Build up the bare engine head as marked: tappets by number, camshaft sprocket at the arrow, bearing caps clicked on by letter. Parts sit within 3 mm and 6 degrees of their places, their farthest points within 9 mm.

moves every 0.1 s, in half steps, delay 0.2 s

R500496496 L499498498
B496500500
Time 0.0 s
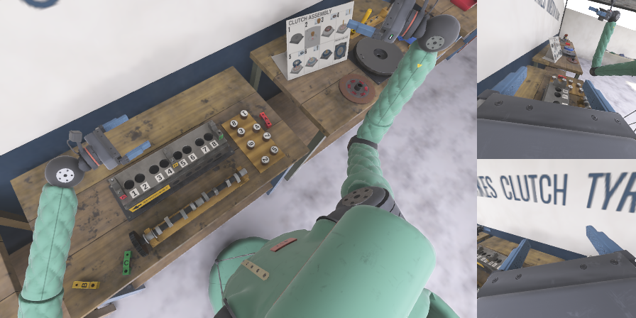C566 R590611412413507550547476585110e651729362 L435670340574507567567497426110e379719190

B487500500
B475500500
L504492490 B462500499
R504492490 B452500499
B443500499
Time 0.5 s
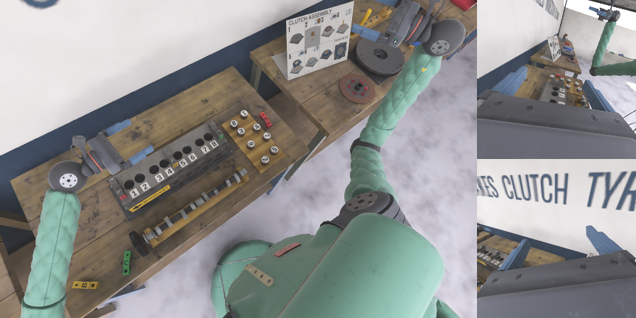C566 R594611407413507550547476585110e654729358 L439671335574507567567497426110e382719186

B436500499
B433500499
B434500499
B437500499
B441501499
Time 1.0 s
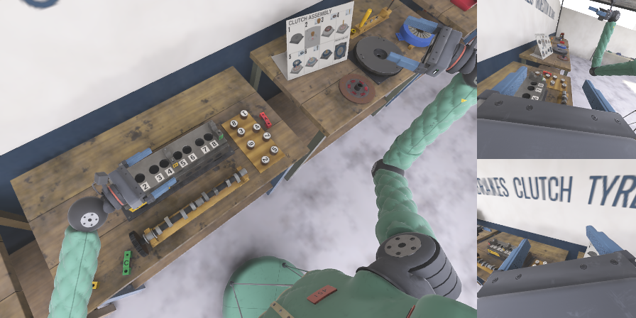C566 R614610381414507550547476585110e672729334 L459670310574507567567497426110e400719162

B449501499
B460500499
B472500499
B487500500
hold
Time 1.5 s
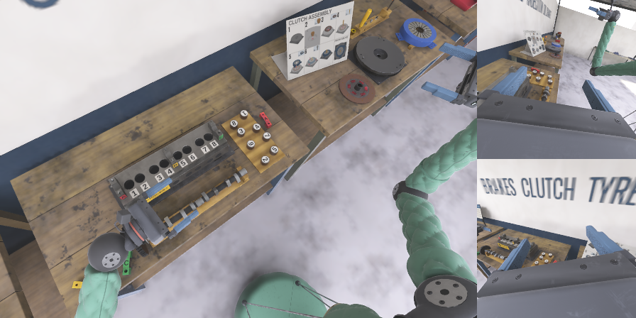C566 R631610359414507550548476585110e691729309 L476670288574507567567497426110e418719139

hold
hold
hold
hold
hold
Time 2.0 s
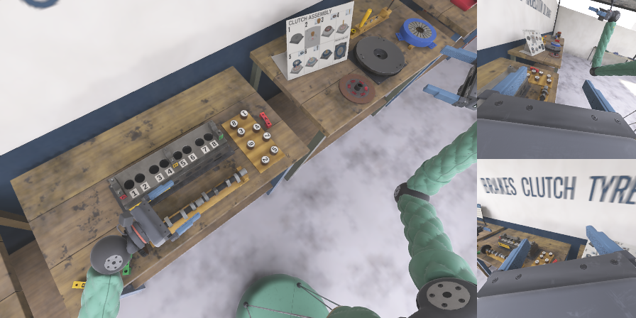C566 R631611359414507550547476585110e692729308 L475670288574507567567497426110e419719138

hold
hold
hold
L500496496
hold
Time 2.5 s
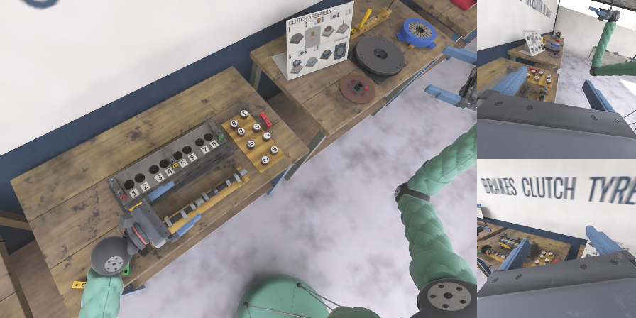C566 R631611359414507550547476585110e691729308 L476670288574507566567497426110e419719138

hold
R500496496
Re514498492
Re539492480
Re555488471
Re561484469
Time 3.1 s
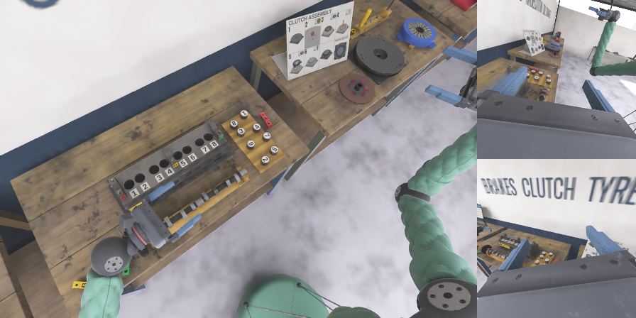C566 R631611359414507550547476585110e693728307 L476670288574507567567497426110e419719138

Re558482468
Re556480469
Re555478470
Re555476470
Re551474471
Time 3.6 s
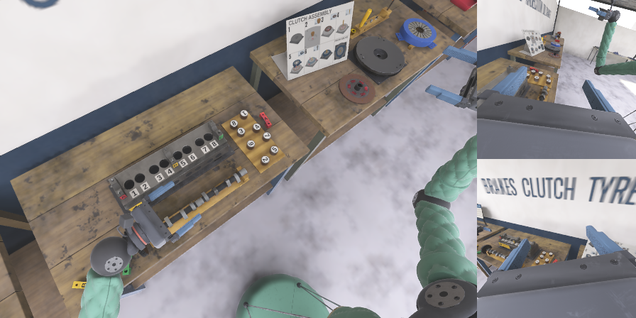C566 R631611359414507550547476585110e710723298 L476670288574507567567497426110e419719138

Re549474472
Re547472473
Re547470473
Re543470472
Re541470473
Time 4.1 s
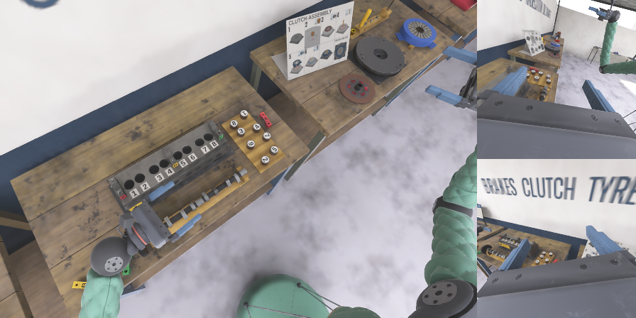C566 R631611359414507550547476585110e723716290 L476670288574507567567497426110e419719138

Re536472477
hold
hold
hold
R489490500
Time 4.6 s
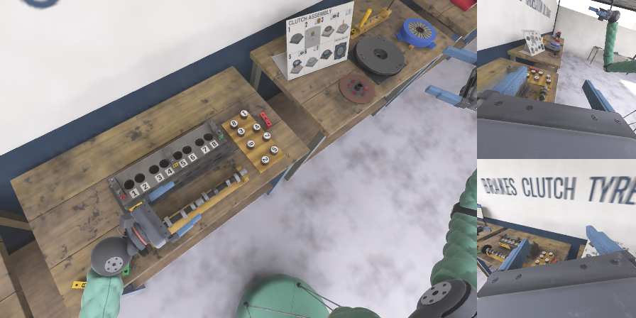C566 R631611359414507550547476585110e729712286 L476670288574507567567497426110e419719138

R478488504
R458504514499500498500
R439530524497500499500
R422550531497500497500e512472508
R416564533494502496500
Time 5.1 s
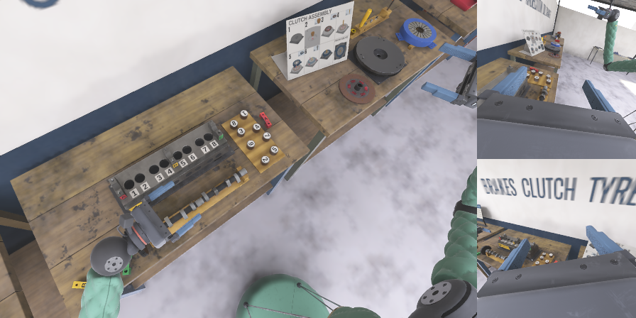C566 R627610361414508550547476585110e730709288 L476670288574507567567497426110e419719138

R416570533491502493500
R418572531491500493460
R419576530491500493460
R420578532491500493460
R420576532488502492460e511426532
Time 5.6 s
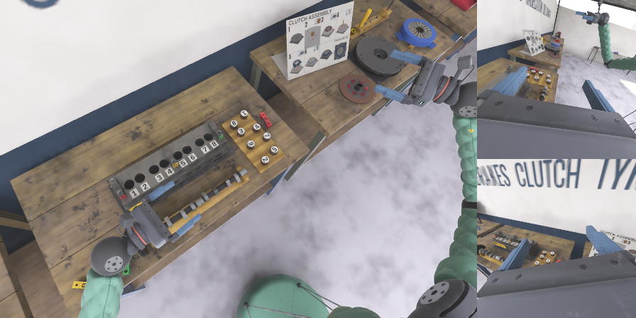C566 R603629371415515550547480586110e733699292 L476670288574507567567497426110e419719138

R422578531488502492466e507408538
R423576529490500491500e504394543
R427574527491500493500e500376548
R445556520493500494500e498386539
R468534513496500495500e500410526
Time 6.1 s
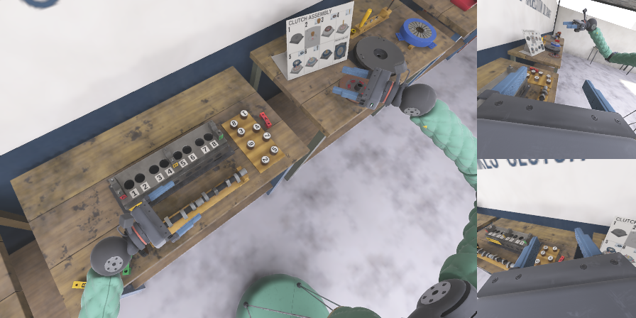C566 R583650380416526548546485588070e734677301 L476670288574507567567497426110e419719138

R481520506497500497500e499422520
R486516503e495428519
R487518505497500499500e487470520
R485518506497500497500e477522522
R484516502
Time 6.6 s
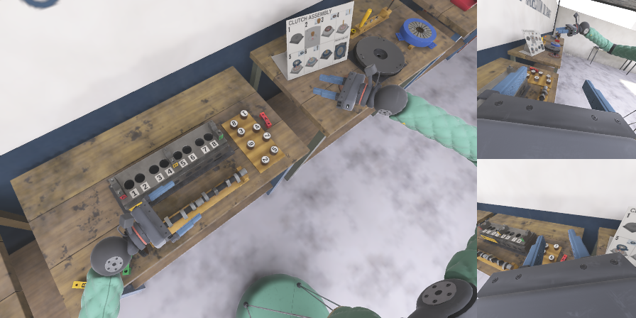C566 R574659384417530547546487588046e733660306 L476670288574507567567497426110e418720138

R473532507497500497500
R453554517493500494500
R434572524491500493500
R425578528491500493500
R425580528491500493500
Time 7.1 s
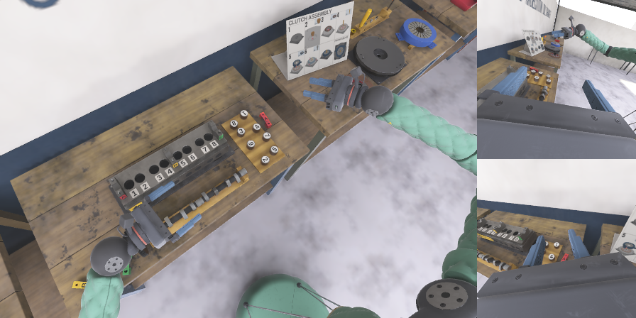C566 R566669388418535546545489589046e720683313 L476670288574507567567497426110e419719138

R427582527490500491500
R431580526490500491500
R431582526491500493500
R429588528491500493500e410556523
R429590528490498491500e411550520
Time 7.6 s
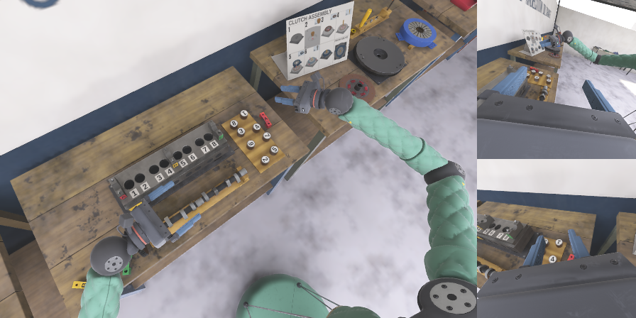C566 R547691396421544541544495590046e698704321 L476670288574507567567497426110e418719138

R435586526492498490500
R435590526493500492500
R441586524494500496500
R452576519497500497500
R463570515
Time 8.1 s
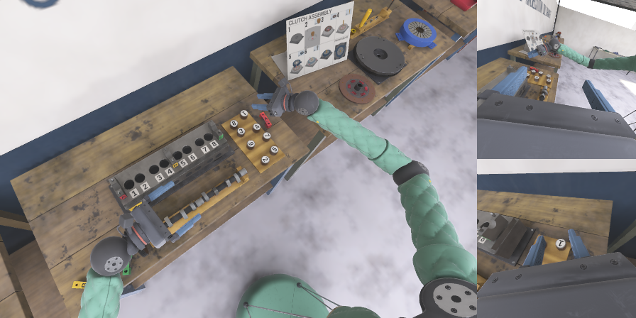C566 R529716404424553537543499590046e678716325 L476670288574507567567497426110e419719138

R480554508
R492540501
R500524500
R502510499
hold
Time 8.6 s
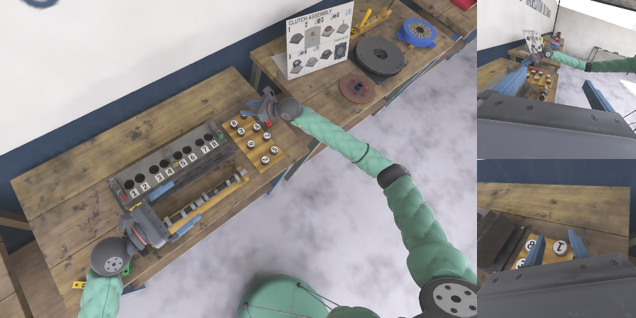C566 R522731407424554536542499591046e672722324 L476670288574507567567497426110e419719138

hold
hold
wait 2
R500492496
hold
hold
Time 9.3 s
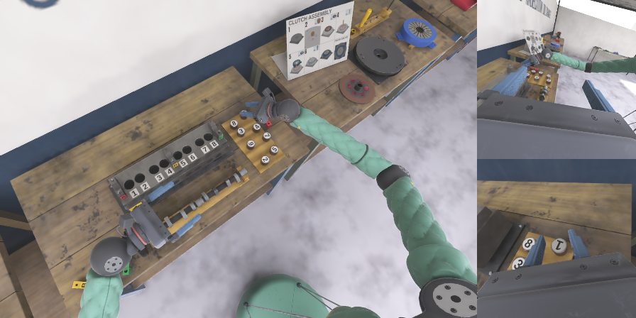C566 R522732407424554536542499591046e672722323 L476670288574507567567497426110e419719138

R501496497
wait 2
R502504499498500501500
R502514499
R501524497
R499526498
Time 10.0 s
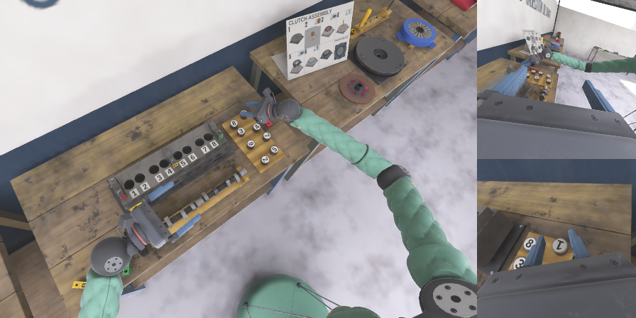C566 R522732406424554536543500591046e672722323 L476670288574507567567497426110e419719138

R499522498
R501512497
hold
hold
R500496500500500500479
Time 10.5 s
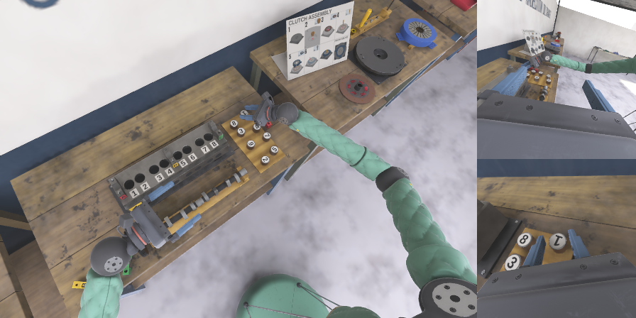C566 R522738406424554536542500591046e672724322 L476670288574507567567497426110e419719138

hold
hold
hold
hold
hold
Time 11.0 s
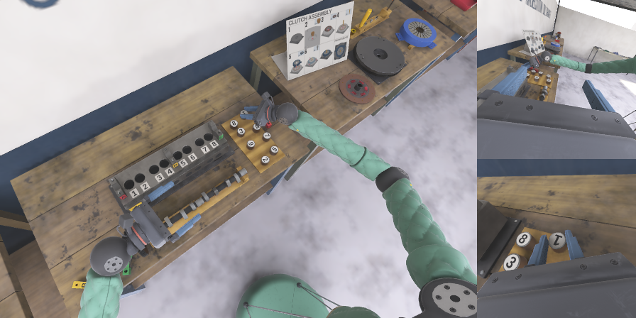C566 R522738407424554535542500591034e672724322 L476670288574507567567497426110e419719138

R501486497
R500472496
R496442495500498500500
R491416488500496500500
R479398480500492500500
R468394468500488500500
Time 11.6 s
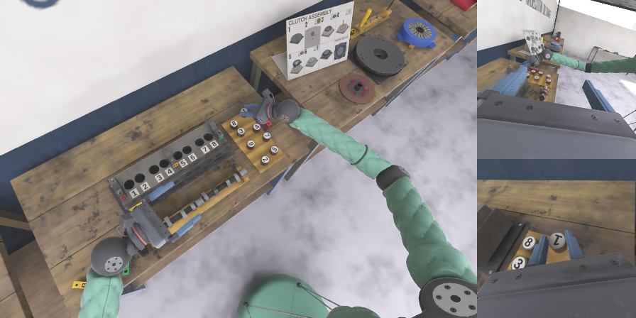C566 R521729406424554534541501591034e671721324 L476670288574507567567497426110e419719138

R452400457500482500500
R442408446500480500500
R432422439500478500500
R425430431501478502500
R419444427501478502500
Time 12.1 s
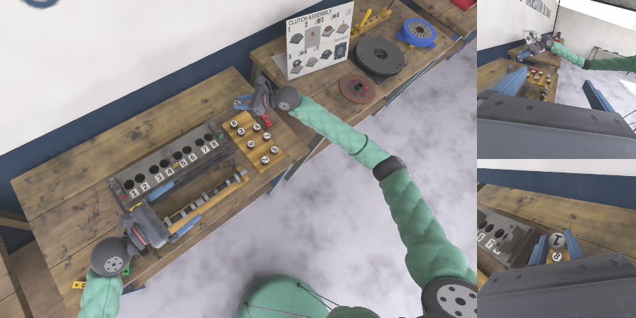C566 R509705395419555523527501596034e662714331 L476670288574507567567497426110e419719138

R418454425500478500500
R415460422500478500500
R414468420500478500500
R414476420501478502500
R414482420500478500500
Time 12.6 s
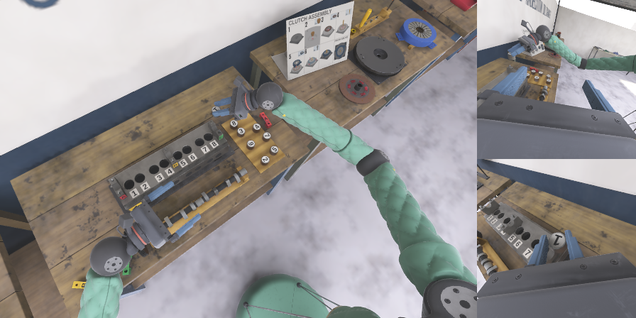C566 R487694375417555506508500600034e643712336 L475670288574507566567497426110e419719138

R415488422500480500500
R415490422501480502500
R414496418501478502500
R414498420500478500500
R414500420500478500500
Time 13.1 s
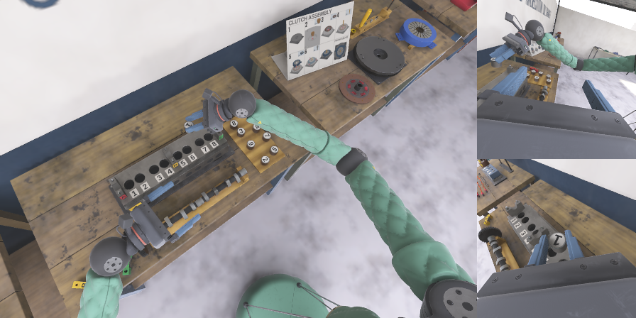C566 R466692357417554492491500600034e627713336 L475670288574507566567497426110e419719138

R418506423500478500500
R416508419499478503500
R417514421500480500500
R418516423500480500500e405508467
R418520423500480500500
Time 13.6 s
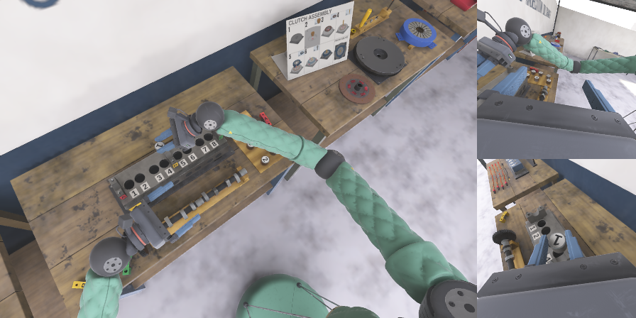C566 R440695335420555474469500595034e600713332 L475670288574507567567497426110e419719138

R420526424500482500500
R424530427501484502500
R434536436501490502500
R448540452498494501500
R471538471
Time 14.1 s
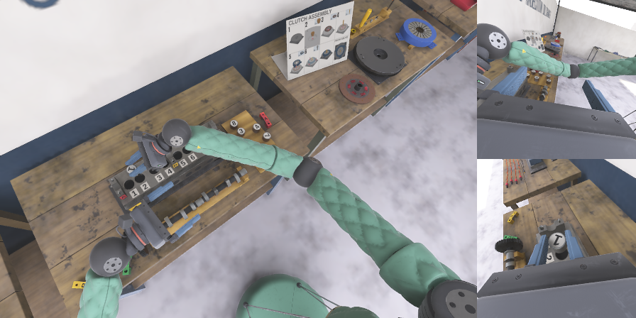C566 R419704316425555462455500589034e579714323 L475670288574507566567497426110e418718138

R488538486500500500500
R499526496
R503510501
hold
hold
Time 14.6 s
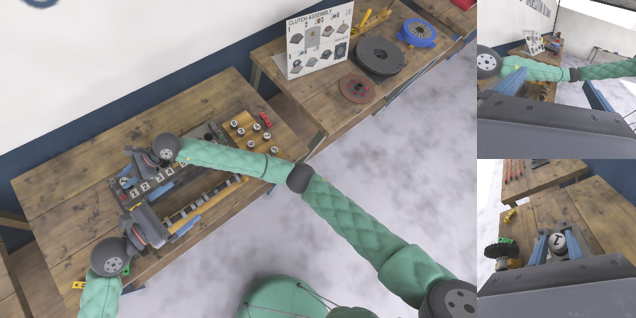C566 R414712312426555462454501589034e576717320 L475670288574507567567497426110e418718138

R502496499
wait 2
R504496500
hold
R507496501
hold
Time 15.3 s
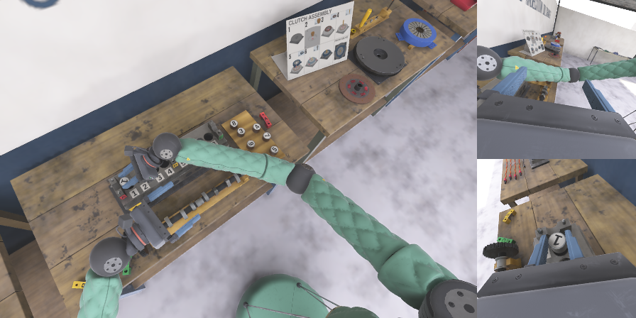C566 R415713312426555462455500589034e577717320 L475670288574507567567497426110e418718138

hold
hold
R502498499
R502502499
R504506499
R504508499
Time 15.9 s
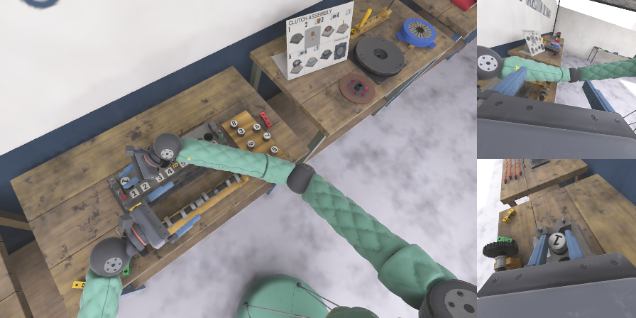C566 R415713312426555462454500589034e577717320 L475670288574507567567497426110e418718138

R504508499501502502500
R502508499500504500500
R502508499500508500500
R502506499500514500500
R504508500500514500500
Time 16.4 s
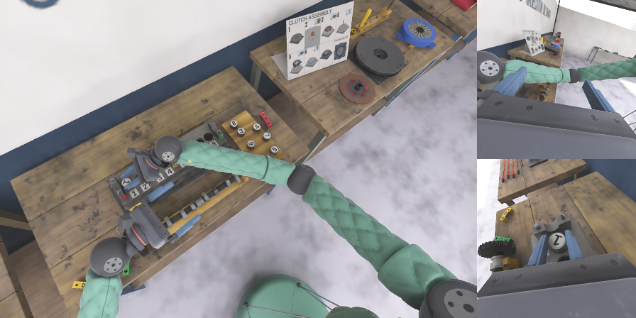C566 R415716312424555464457500590034e578719319 L475670288574507567567497426110e418718138

R504506500500510500500
R502506499499506503500
R502506499499504503500
R502506499500502500500
R502504499500502500510
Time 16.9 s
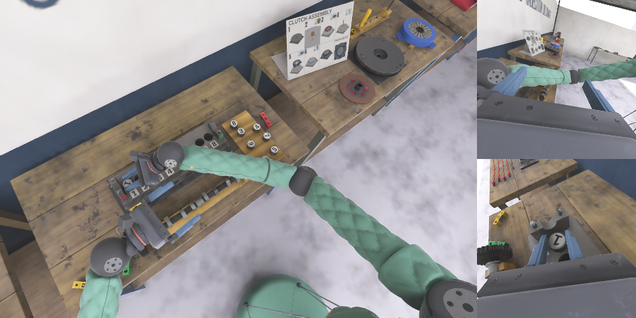C566 R415719312421554470465500594034e580721319 L475670288574507567567497426110e418718138

R502500499500502500507
R504498499500500500500
hold
R503496501
hold
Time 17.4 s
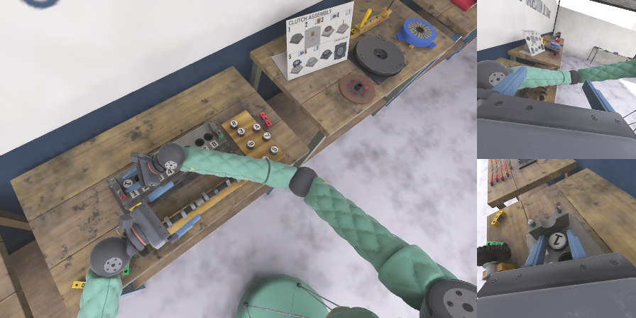C566 R415720312421554471466500594041e580722318 L475670287574507567567497426110e418718138

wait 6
R501496497
hold
hold
hold
R502488499 L501490497
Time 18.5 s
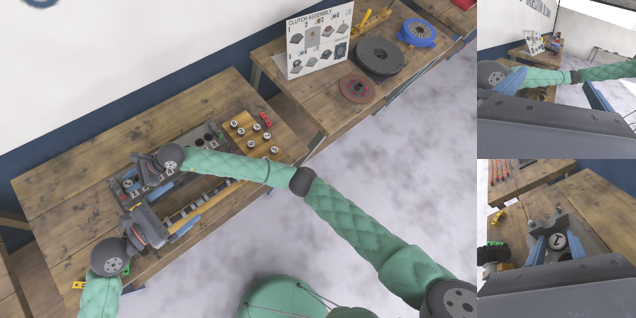C566 R415720312421554471466500594041e580722318 L475670288574507567567497426110e418718138

R504476500e488496496 L497484493500498500500
R516456502e495492504 L484486481500496500500
R530442505500502500500 L469498465500492500500
R557440514500504500500 L455516453500488500500
R582448523500506500500 L446530446500484500500
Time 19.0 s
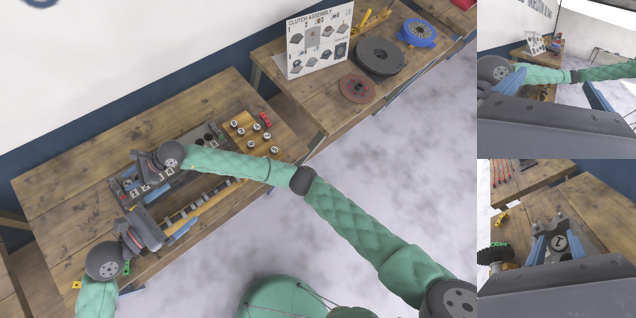C566 R416714312421554471466501594041e580721319 L473668285573507568568497427110e418717136

R600464529500510500500 L453534452500486500500
R605476531500512500506 L460534460501488502500
R607490531501512497500 L472530473501492502500
R607496531501510497500 L482524481500494500500
R610498532499512498500e594514510 L492516490
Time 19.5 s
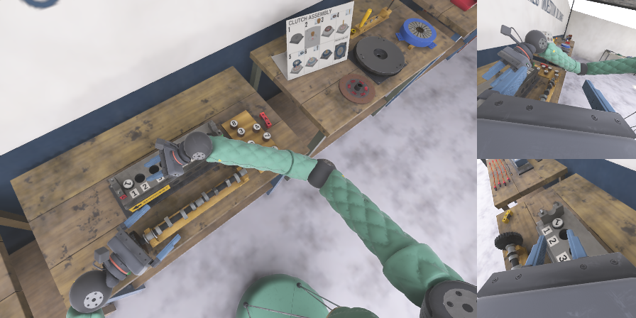C566 R442705320419555479475500597047e603721328 L460677272564507576577498436110e421715112

R611502531499512498500e598518504 L498510494
R608504528500512500500e598512502
R609508530500512500500e603508500
R610512532499512498500
R607512531499512498500
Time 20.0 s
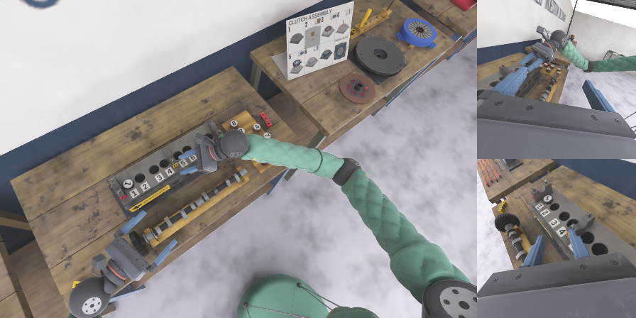C566 R470706328418556488486500599047e631723330 L458680271563507577578497437110e422716109

R607514531499512498500
R609518530499512498500
R607518531502512499500
R607520531502512499500
R607522531499512498500
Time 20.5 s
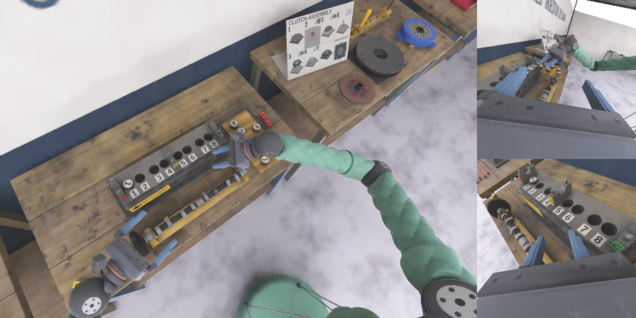C566 R495710335418557496496500600047e655723328 L458680271563507577578497437110e422716109

R604524529499512498500
R602528530500512500500
R604530528500512500500
R601534526499510498500
R597538528499508498500
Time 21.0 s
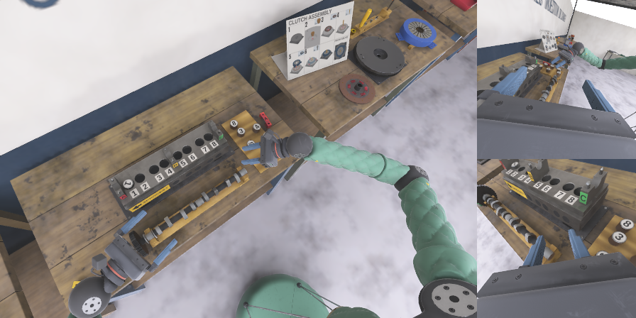C566 R524718343418558506508500600047e690715319 L458680271563507577578497437110e422716109

R585542524500506500500
R565540517500504500500
R540540510
R519536503 L499498498
R506526500
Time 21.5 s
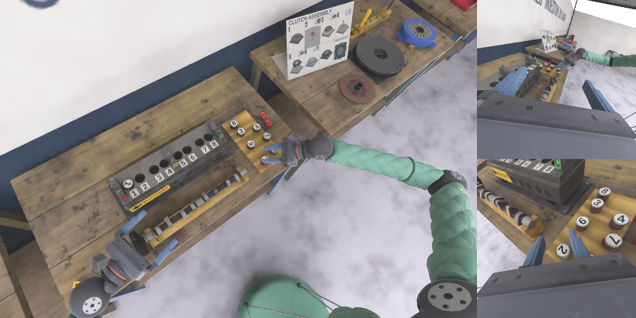C566 R544728349419558510513500599047e710705312 L458680271563507577578497437110e422716109

R501512497
hold
hold
hold
hold
